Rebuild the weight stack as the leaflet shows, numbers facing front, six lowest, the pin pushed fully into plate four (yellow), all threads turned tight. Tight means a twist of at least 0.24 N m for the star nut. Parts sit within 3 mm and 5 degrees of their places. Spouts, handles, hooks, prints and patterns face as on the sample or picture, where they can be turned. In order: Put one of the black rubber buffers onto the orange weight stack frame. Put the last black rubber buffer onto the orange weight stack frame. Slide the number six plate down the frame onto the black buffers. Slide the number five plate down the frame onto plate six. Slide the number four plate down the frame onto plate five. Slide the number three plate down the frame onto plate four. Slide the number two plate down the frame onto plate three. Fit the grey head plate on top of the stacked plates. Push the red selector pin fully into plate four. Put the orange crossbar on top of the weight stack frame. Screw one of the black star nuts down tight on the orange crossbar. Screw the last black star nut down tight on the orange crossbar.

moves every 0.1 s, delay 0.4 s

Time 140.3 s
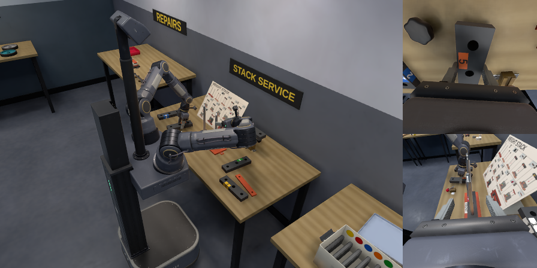C535 R531730611450542576583500555076e547675496 L460786683476596489540499408054e433666667

L521444481500473500500
L521443480500473500500
L522445480499473500500
L522446480499472500500
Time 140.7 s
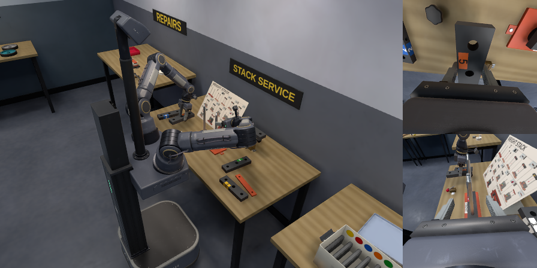C535 R531730611450542576583500555076e547675496 L466765678480596483564500423054e430651661

L523446480500472500500e494480482
L524447478500472500500
L526448477500471500500
L526452476499472500500
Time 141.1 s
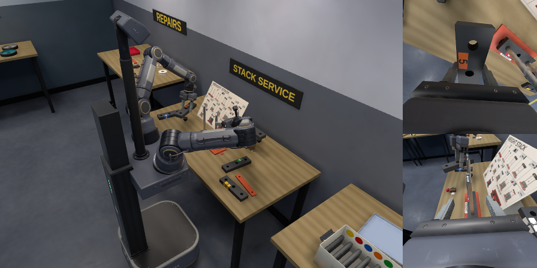C535 R531730611450542576583500555076e547675496 L476741669490596476591499459054e427636650

L528458475499473500500
L530465472500474500500
L533481469500477500500
L535495467499480500500
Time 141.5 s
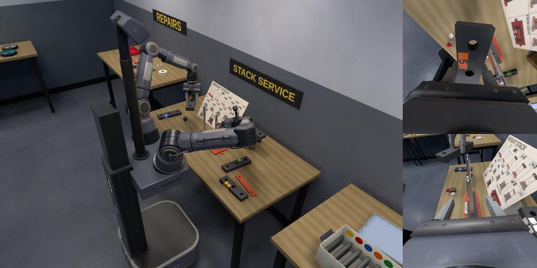C535 R531730611450542576583500555076e547675496 L485724661499597474600500495054e424629643

L536504469499482500500
L533504475500485499500
L524501482500489499500
L515499490499493499500
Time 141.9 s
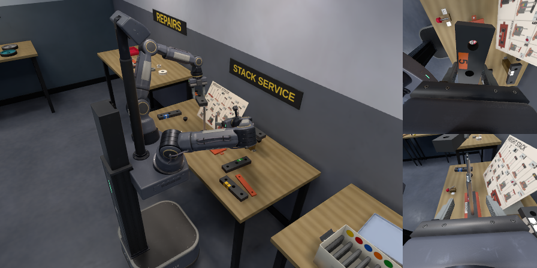C535 R531730611450542576583500555076e547675496 L498711650509597476595500533054e425624636

L506496497
L501495500
hold
hold
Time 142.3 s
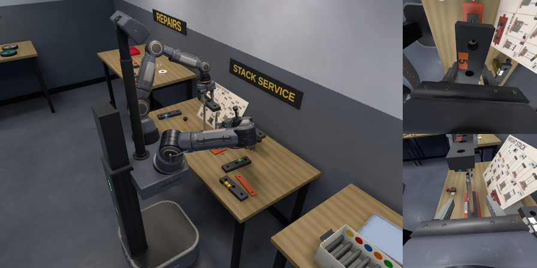C535 R531730611450542576583500555076e547675496 L512715639513597479585500553054e434625633

hold
hold
L498495500
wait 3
L499499500
L498504500
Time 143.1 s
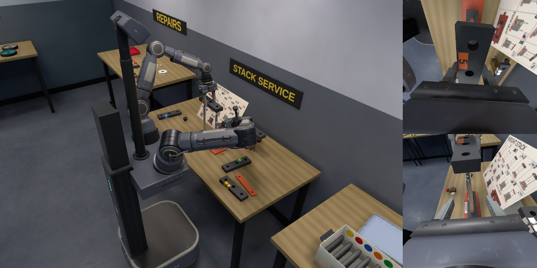C535 R531730611450542576583500555076e547675496 L513715638514597479583500555054e435626633

L498510500
R498499500 L499511499
R496499504 L499512499
R492499510 L499511499
R488499516 L499512500
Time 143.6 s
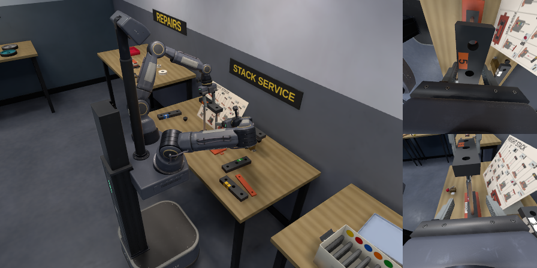C535 R531730611450542576583500555076e547675496 L513718639514597479583500555054e436626634

R485499520 L498513500
R486499519 L498511500
R489499515 L498508499
R494499507 L499502499
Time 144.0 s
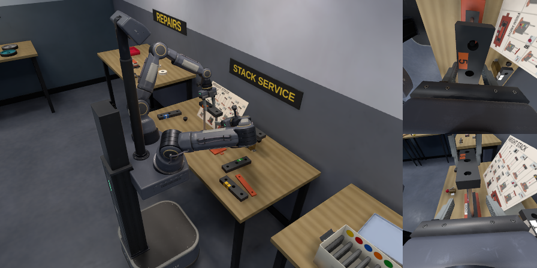C535 R529730614450542576583500555076e547675497 L513725638514597479583500555054e438628635

R497499502
hold
hold
hold
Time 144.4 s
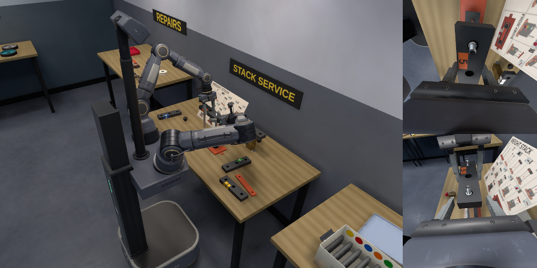C535 R525730621450542576583500555076e547675504 L513732638514597479583500555054e441630637

hold
R496499503
R493499508
R488499515
R485499520
R484500522
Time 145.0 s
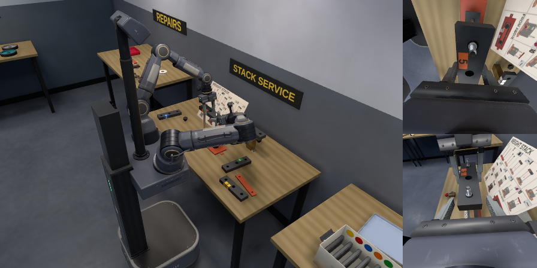C535 R524730622450542576583500555076e547675505 L513732638514597479583500555054e441630637

R486500518
R490499513
R493498508
R496499504
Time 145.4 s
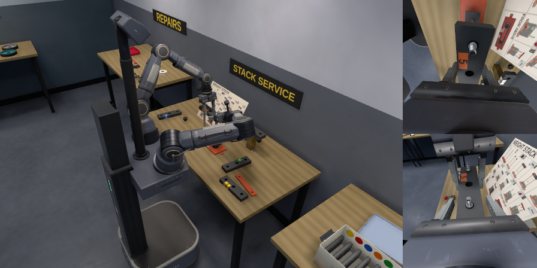C535 R520730629450542576583500555076e547675511 L513732638514597479583500555054e441630637

hold
hold
R499499499500500500469
hold
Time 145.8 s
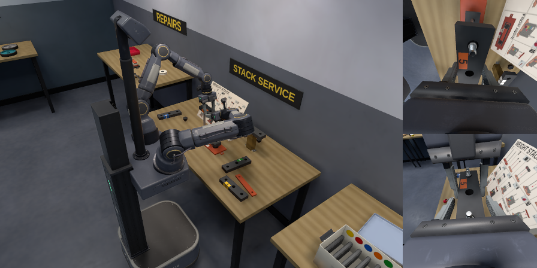C535 R516731634450542576583500555076e547675517 L513732638514597479583500555054e441630637

hold
hold
hold
hold
hold
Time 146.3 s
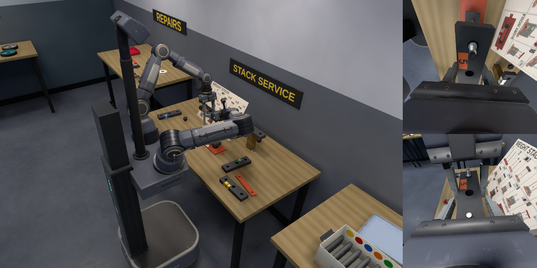C535 R516731634450542576583500555064e547675518 L513732638514597479583500555054e441630637

hold
L499499499500500500522
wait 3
L498498499500500500500
hold
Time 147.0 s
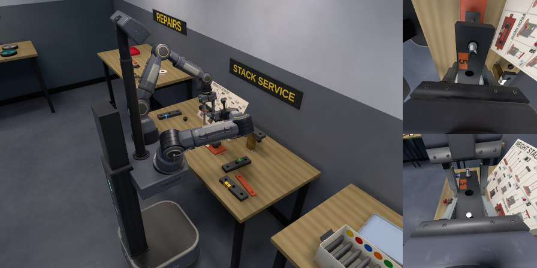C535 R516731634450542576583500555054e547675518 L513732638514597479583500555054e441631637

R500498499 L498498499
R500505499e504516497 L498494500e498501502
R500518499e505526498 L498485500e495498500
R500532499 L499475499e492494497
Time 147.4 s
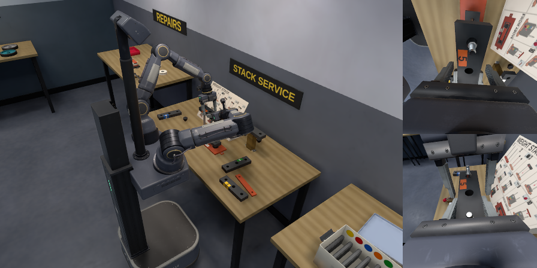C535 R516732634450544575583500555054e546674519 L513732638515597478583500555076e441630637

R499544498 L499467499
R499549498 L499466499
R499549499 L499471499
R499548499 L499480499
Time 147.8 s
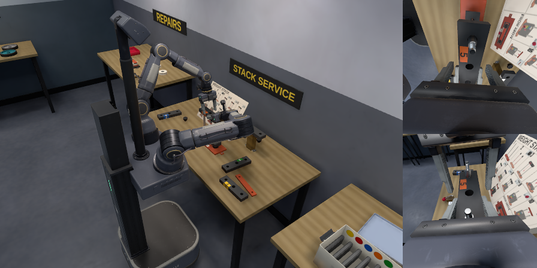C535 R516736635450544575583500555054e547679519 L513729639515597478583500555076e440630637

R499545498 L499488499
R499535498
R500523499
R499513499
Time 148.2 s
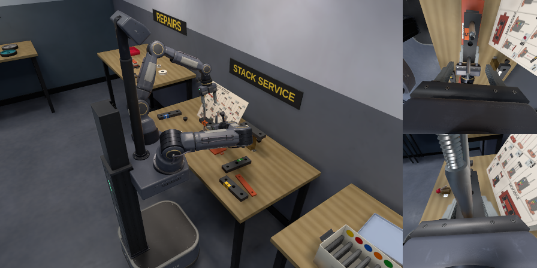C535 R516757635450544575583500555054e548695521 L513716639515597478583500555076e435626634

R499505498 L499499499
hold
R499502498
hold
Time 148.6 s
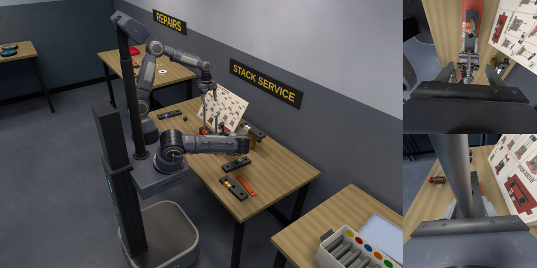C535 R516775634450544575583500555054e547709523 L513713639515597478583500555076e434625633

hold
R499502498499500500522
hold
hold
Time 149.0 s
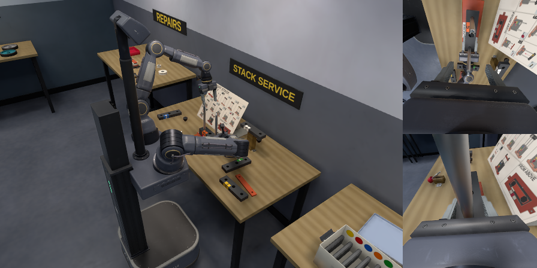C535 R516775635450541576583500555054e546712522 L513713639515597478583500555076e434625633

hold
hold
hold
hold
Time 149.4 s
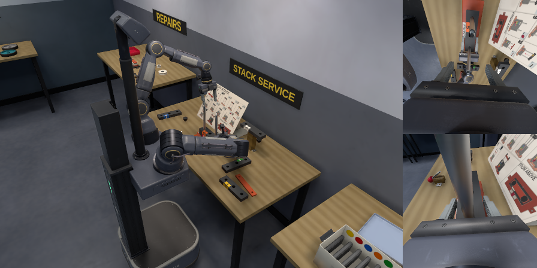C535 R516776634450541576583500555070e546712522 L513713639515597478583500555076e434625633

L499499499
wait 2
R503497494 L499494500
R507495487e503498487 L499486500
R514490477e505494477 L499474500
R519486469 L499464499
R524483462 L499459499
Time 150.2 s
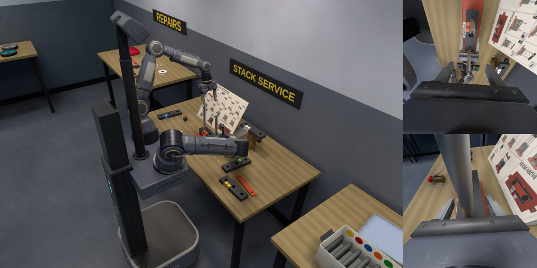C535 R516776634450542576583500555076e546712522 L513713639515597478583500555076e434625633

R526483458 L499461499
R524485456 L499471499
R520488457 L499482500
R519491454e496491461 L499491500
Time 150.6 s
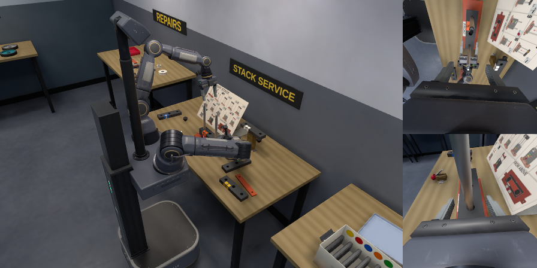C535 R523772624450542576584500555076e549707509 L513702639515597478583500555076e431623631

R518493451
R517497449500499500500
R516501449 L499500500
R515505449
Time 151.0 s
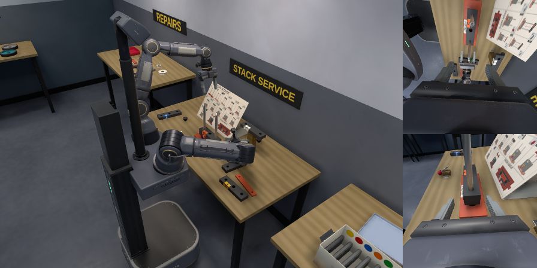C535 R533766605450542576584500555076e548700493 L513691639515597478583500555076e430622629

R514508449e489501470
R513510449e488503471
R511511450500499500500e487504473
R510511449
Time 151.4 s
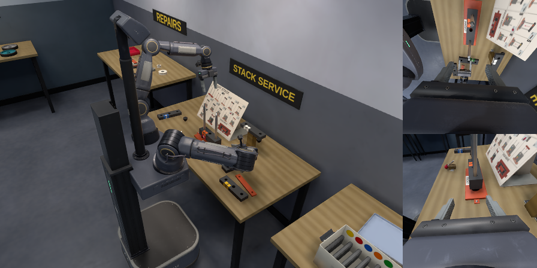C535 R540766584449542575583500556076e545697478 L513691639515597478583500555076e430621630

R509510450
R508511448
R506510449
R505510448500499499500e487505481
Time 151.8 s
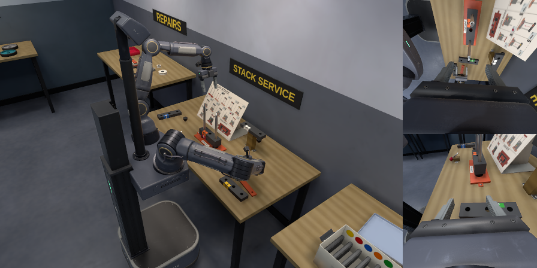C535 R545770565449542575583500556076e540698468 L513691639515597478583500555076e430622630

R505510449e487505483
R504509451e488506485
R503508457
R501506469
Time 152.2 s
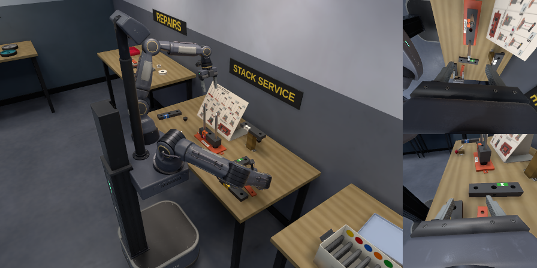C535 R549774543449542575583500556076e535698459 L513691639515597478583500555076e430621630

R501502481
R500501491
R499500497
hold
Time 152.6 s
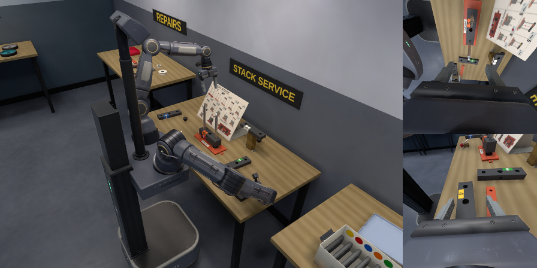C535 R551779523449542575582500557076e530701452 L513691639515597478583500555076e430622630

hold
hold
hold
R499499502 L498499501
